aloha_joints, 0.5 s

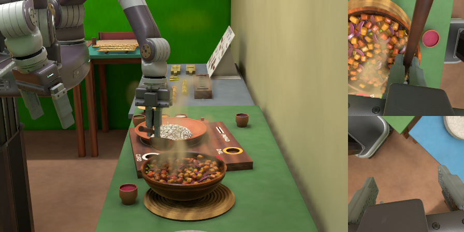R joints 78 12 26 106 16 48 -143, 168 -481 355, 16 22 -96, 79 -61 -1, 94. L joints -49 52 17 73 10 35 -60, 368 -196 218, -4 -10 -99, -98 19 2, 10. Torso joints 847. Base. Camera 465 -1530 685, -3 95 -30, 100 2 -2
[-0.849, 0.906, 0.297, 1.278, 0.173, 0.617, -1.054, 0.11, 1.363, 0.209, 0.459, 1.842, 0.279, 0.839, -2.489, 1.00, 0.847, 0.000, 0.000, 0.000]

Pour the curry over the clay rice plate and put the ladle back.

[-0.852, 0.945, 0.303, 1.198, 0.392, 0.686, -1.575, 0.00, 1.364, 0.209, 0.459, 1.842, 0.279, 0.840, -2.490, 1.00, 0.847, 0.000, 0.000, 0.000]
